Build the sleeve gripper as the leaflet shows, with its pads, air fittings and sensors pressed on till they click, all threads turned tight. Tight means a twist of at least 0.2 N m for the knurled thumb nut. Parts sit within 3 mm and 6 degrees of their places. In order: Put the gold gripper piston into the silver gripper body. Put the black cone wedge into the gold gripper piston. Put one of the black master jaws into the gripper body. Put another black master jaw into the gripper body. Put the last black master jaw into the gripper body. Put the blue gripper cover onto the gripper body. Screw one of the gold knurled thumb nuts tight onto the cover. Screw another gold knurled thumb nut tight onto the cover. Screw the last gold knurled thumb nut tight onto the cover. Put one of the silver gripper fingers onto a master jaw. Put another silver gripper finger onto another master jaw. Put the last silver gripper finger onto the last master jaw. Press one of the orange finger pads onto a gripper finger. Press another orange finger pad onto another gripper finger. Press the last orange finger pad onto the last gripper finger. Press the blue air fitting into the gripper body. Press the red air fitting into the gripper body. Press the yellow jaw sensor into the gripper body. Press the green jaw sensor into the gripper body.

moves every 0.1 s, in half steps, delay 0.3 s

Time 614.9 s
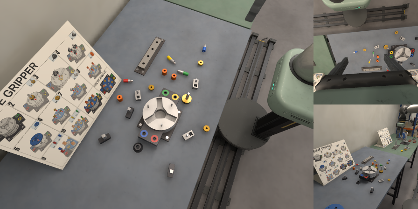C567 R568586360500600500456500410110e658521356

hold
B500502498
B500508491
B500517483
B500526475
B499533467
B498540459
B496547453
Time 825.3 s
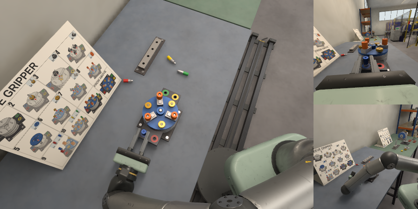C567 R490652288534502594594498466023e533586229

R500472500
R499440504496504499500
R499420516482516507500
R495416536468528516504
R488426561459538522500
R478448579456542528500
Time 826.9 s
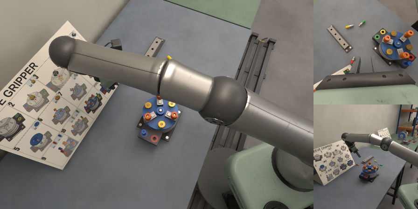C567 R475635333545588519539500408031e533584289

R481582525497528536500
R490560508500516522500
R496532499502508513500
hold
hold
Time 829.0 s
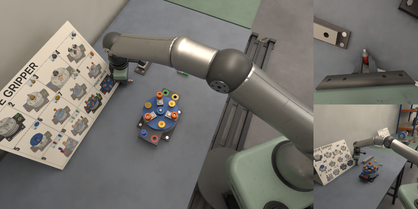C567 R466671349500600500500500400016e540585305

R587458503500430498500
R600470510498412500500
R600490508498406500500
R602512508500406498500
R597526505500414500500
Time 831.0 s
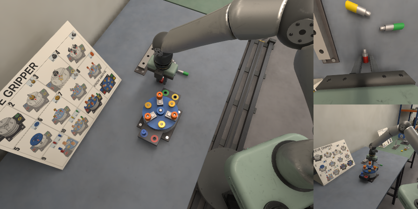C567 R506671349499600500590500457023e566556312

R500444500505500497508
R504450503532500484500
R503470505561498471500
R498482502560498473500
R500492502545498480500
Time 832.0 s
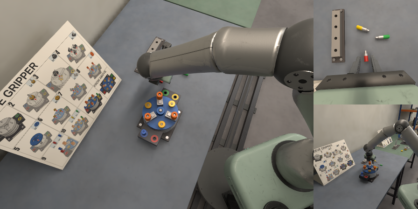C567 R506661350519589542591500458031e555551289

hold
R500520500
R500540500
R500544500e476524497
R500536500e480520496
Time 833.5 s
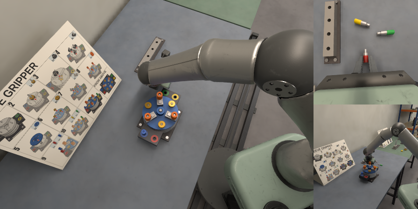C567 R506670350520588543591500458016e550556289

Re510498522
Re516498532
Re518500534
R500498500e518500532
R500476500500506500500e519490518
R501448496500516500500
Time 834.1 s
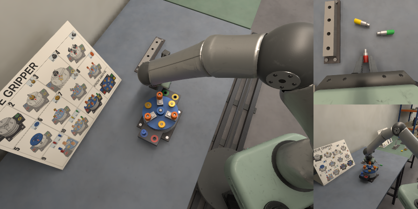C567 R506670350520588543591500458016e552556293

R504416482498538502500
R505394466495562505500
R502392441490578510500
R496402418486586518500
R491420402485588525500
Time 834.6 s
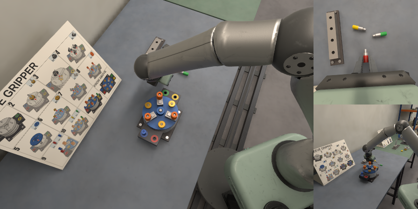C567 R507659348525589539584500445016e557552296

R488438396485586534500
R484456395491584543500
R482470396498582549500
R481482402508578553500
R483492411514572554500
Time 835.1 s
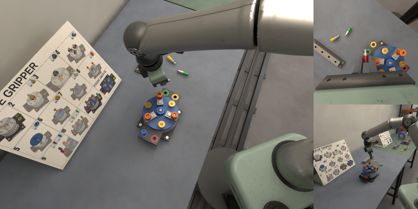C567 R505635326523597506519502402016e567541289

R488498430517558546500
R490502449520544535500
R490506457521540529500
R494508458521536527500
R495512462524534525500
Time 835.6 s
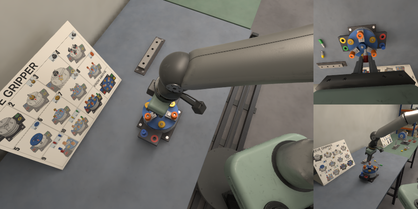C567 R500630301480597514451503413016e586527271

R496516469524532523500
R496516469526532522500
R496520469528532522500
R498534471536536524500
R499546473544542523500
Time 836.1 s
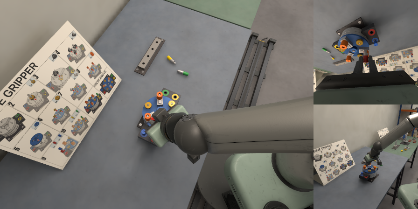C567 R499633290467584543424503435016e587526257

R498550477545538521500e411576394
R502550488534528515500e428574414
R504538499519516508500
R502520502
hold
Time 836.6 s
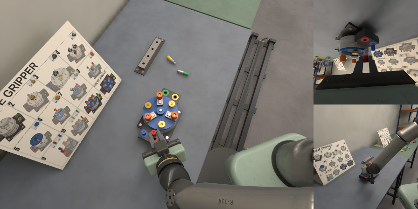C567 R498644283473556579406504465016e569539235

hold
R500500500500500500500
R500502500
R500504500500500502500
R500508500
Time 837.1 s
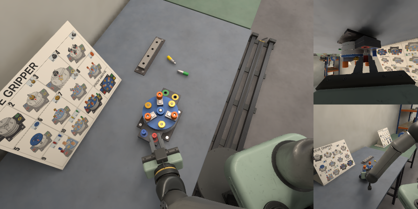C567 R498649283477548585404503472016e562545229

R500510498
R500512498
R500518500
R500518500
R500510500
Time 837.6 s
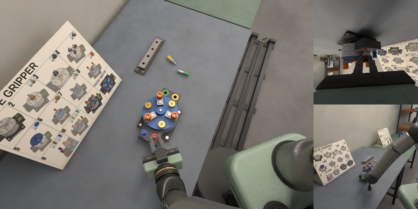C567 R498650282477548585404503472016e562546228

R500504500
hold
hold
R500510502496500499500
R499514504494500499500
R499520504493500496500
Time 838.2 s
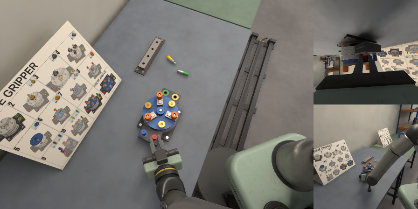C567 R498653282477547585404502472016e560548227

R499522504493500496500
R499520504
hold
R500508502496500497500
R500502500500500498500
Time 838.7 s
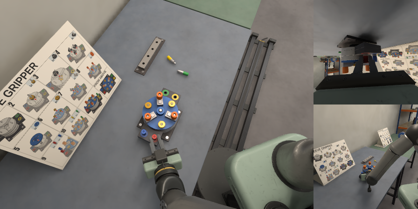C567 R498654282477549584404502473016e559548227

R500500500
hold
hold
R500498500502500500500
R500496500
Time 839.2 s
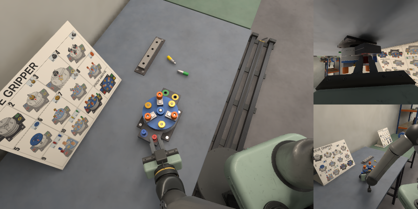C567 R498654282477549584404502473016e560549227

R500496500502500500500
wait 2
R500496500502500500510
R500496500502500500507
R500500498
hold
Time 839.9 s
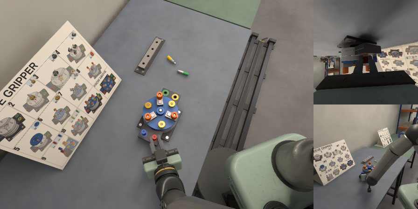C567 R498654282477548584404502473016e560549227

hold
hold
R500470500
R501436506500498500500
R505420536498494500500
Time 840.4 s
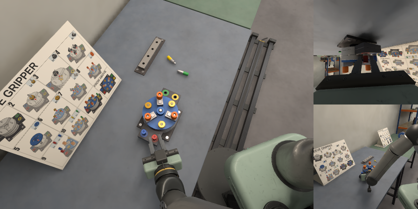C567 R498653282477548585404502473023e560549227

R508420571496492499503
R512440600493490496500
R513464617489488496503
R514482623483488494500
R516494622477488491500
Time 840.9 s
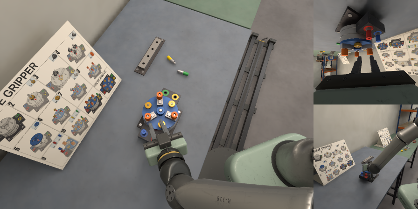C567 R500636293473550582405502468026e570537236

R517502609472488486500
R515508597470488486500
R513508586470490486503
R512510572472490486500
R510512563472490486500e504504572
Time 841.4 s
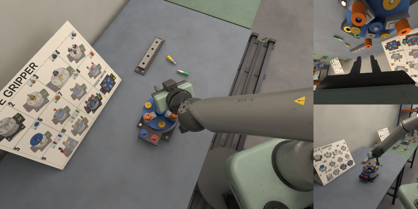C567 R504633325470568567410503457027e579529255

R511512559473492484500e500510571
R512518564469492482500e494518580
R516522571464490476500e483530593
R518526575458490473500e475544603
R519534577453490470500e465566615
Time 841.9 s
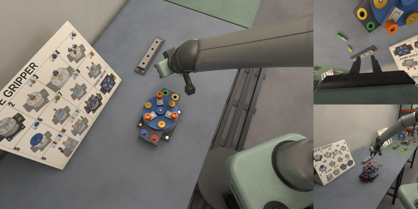C567 R508636345477587544414502450030e580530275

R520540584447488467500
R519544579448490465500
R518548561457492469500
R515548546465494473500
R514548542469494473500
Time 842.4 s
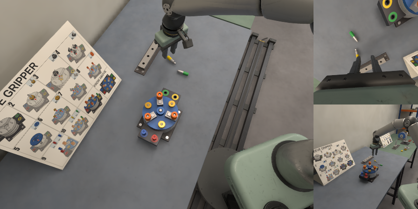C567 R513645367501600500419501441030e573546305

R512552531470494476500
R509552516476496477500
R505536505485496485500
hold
hold
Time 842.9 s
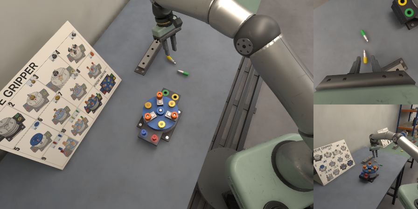C567 R517658378526591468423499436030e561583328

R498500498
hold
R500500500
R500516500
R500534500
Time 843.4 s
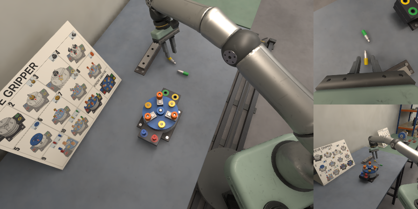C567 R517661378530588464424500435030e558597331

R500540502
R500536502
R500524500
hold
hold
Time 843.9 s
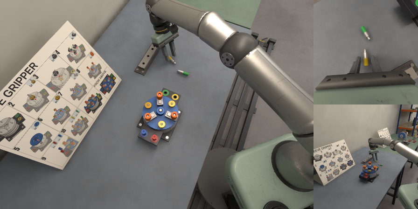C567 R517668378530588464424500435030e558600332

R500500500500500500470
R500500500
hold
hold
hold
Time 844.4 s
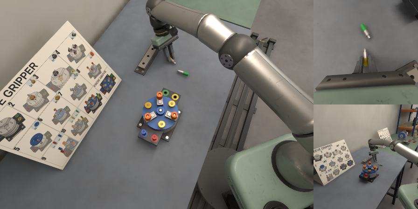C567 R518670378530588464424500435014e558601332

hold
R500476500505496503500
R498452500511488508500
R499444494515476517500
R500450488520466524500
R500448482523464527500
R497448473524458533500
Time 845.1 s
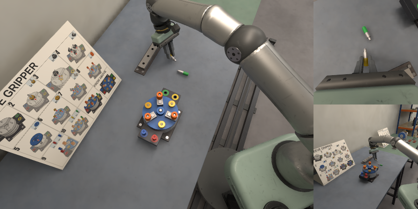C567 R517664378528591471428500430014e558592330

R498452459522450543500
R499454445520442551500
R497462432515438558500
R495470424509438559500
R497476426501442555500
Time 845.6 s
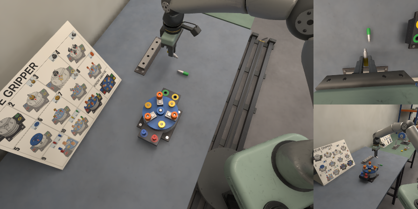C567 R517650370501600499464499407014e572555316

R498482428496446552500
R500488427490446551500
R502490419482444551500
R503494413475442552500
R508502402467440554500
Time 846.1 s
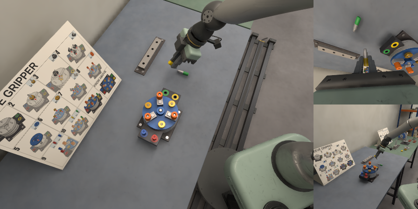C567 R516643349452587491520501402014e602538312

R511512404465442550500
R508528438473460533500
R504534470482478517500
R502522490491490506500
R500508498
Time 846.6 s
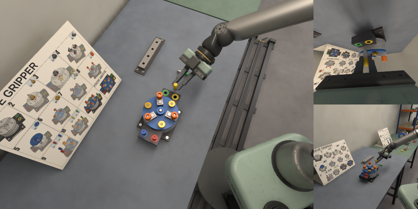C567 R518644325436552443567501426014e628562338

hold
R500500500
hold
hold
hold
R500498500
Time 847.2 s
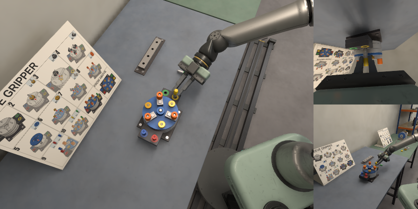C567 R518648323438546436572500430014e629573344

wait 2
R502504502
R504506503502500500500
R502508500
R500510500
R500516500
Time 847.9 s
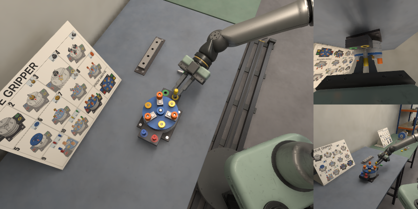C567 R518648323438546436572500430014e629573344

R500520500
R500516500
hold
R500502500
hold
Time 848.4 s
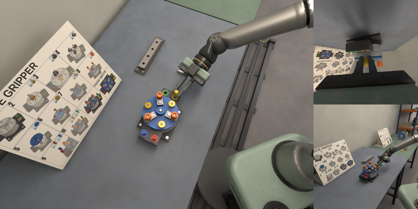C567 R519652323438546437572501430014e629575345

hold
R498506498502500498500
R496512497503500496500
R496516497503500495500
R496520497505500495500
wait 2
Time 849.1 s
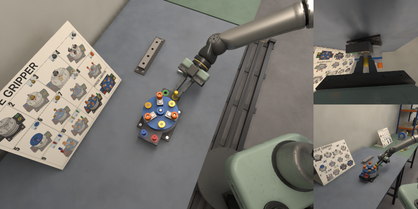C567 R518652323438547437572501430014e629575345

R498510498500500498500
R498504500500500500500
R498502500500500500500
hold
hold
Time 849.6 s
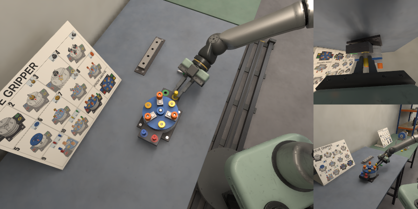C567 R519652323438547437572501430014e629575345

R500498500500500502500
R500494500497500504500
hold
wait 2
R500494500498500502510
R500494500500500502507
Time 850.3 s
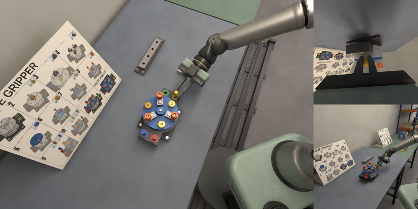C567 R519652323438547437572501431014e629576345

R502498500500500502500
hold
hold
hold
hold
hold
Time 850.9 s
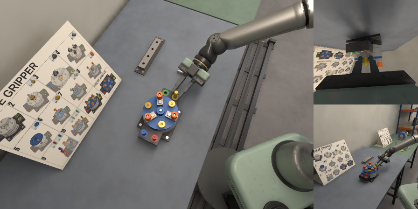C567 R519652323438546436572501431021e630576346

R500502500
hold
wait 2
R500460500
R501426506503506496505
R508440540514532482500
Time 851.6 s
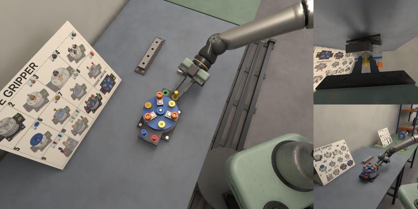C567 R519652323438546436572501431021e630576346

R518474581525558466507
R524502593525570456500
R527524589522572451500
R528538583514570450500
R528540575508568451500e390444427
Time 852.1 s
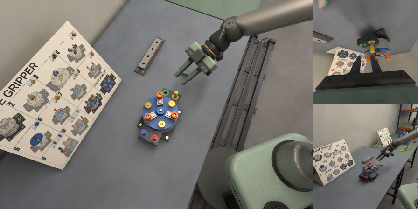C567 R522641335433564463548500412029e632556333

R525548566502566451500e391474452
R526560554497564453503e391500474
R521562539494556460500e400516488
R514554521494542468500e417520496
R509538508496524481500
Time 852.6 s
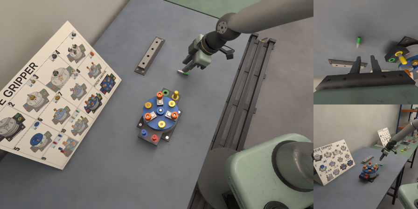C567 R529652355460592505484498401029e608537312

R504518503500510492500
R502506500
hold
hold
hold
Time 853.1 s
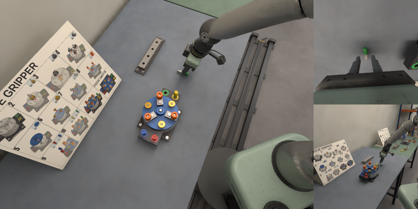C567 R532662360481598509458500409032e591540311

R500520498
R500538498
R500542500
R500534500
R500520500
hold
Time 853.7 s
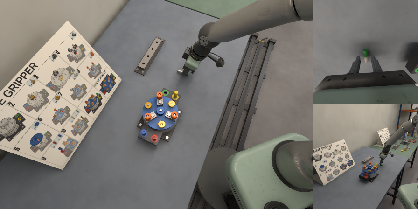C567 R532666359481598509458500409032e589542313

hold
R500498500498500500468
hold
R502500502500500500500
hold
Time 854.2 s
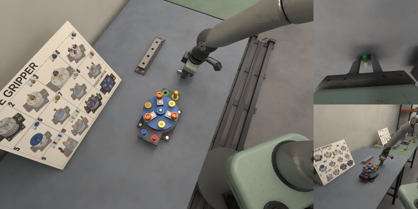C567 R532671359481598509458500409032e587545315

R500500500
hold
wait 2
R500476500500506500500
R496448497500518500500
R487422485500546498500
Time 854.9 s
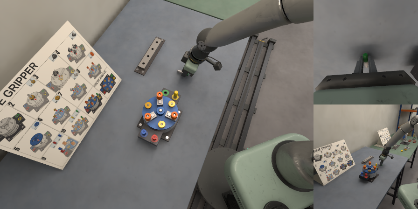C567 R532671359481598509458500409014e587545315

R474410468497574495500
R461420451486586487500
R455442440471584480500
R456466436452572476500
R462480435433558476500
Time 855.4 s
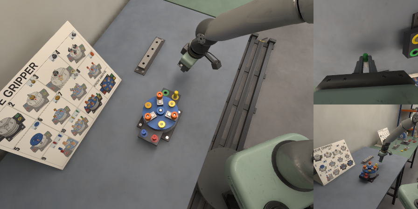C567 R529655356486598513430500428014e585537301

R463490440420546480500
R466492444413538485500
R469492449410532492500
R471492453406528500500
R473496462405524503500
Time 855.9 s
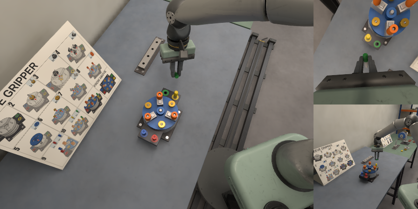C567 R518645339505594467401500484014e572545305

R477502473411520507500
R487512485437514508500
R495520493464510505500
R498514498483506503500
R500506500494502501500
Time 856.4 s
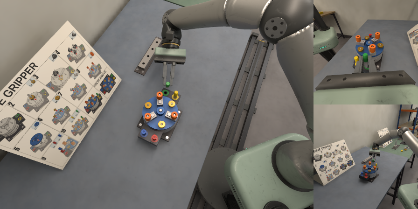C567 R510644328491538408400500510014e569572329

hold
hold
R500506502
R500510502500500498500
R500512500
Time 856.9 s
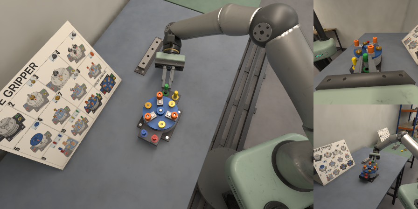C567 R509646327486521403401499515014e570580334

R500512500
R500516500
R500520500
hold
R500504500
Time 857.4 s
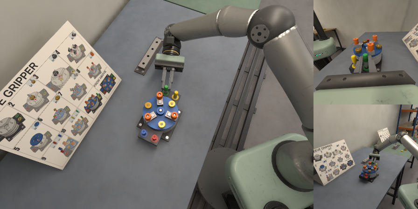C567 R509649327486521403401500515014e569581334

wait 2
R500508500502500500500
R498512498506500499500
R498516498
R498520498507500497500
hold
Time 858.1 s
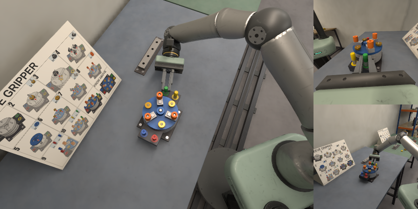C567 R509651327486521403401500514014e569583335

hold
R500512498502500498500
R500506500500500500500
R500504500500500500500
hold
